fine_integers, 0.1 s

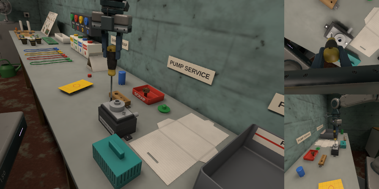R 507 44 264, 0 0 -100, 84 -55 0, 31. Base. Camera 403 -480 400, 35 82 -46, 93 -35 10
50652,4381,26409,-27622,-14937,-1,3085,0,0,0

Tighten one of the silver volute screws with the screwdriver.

50657,4391,26500,-23003,-21377,6,2168,14,0,0
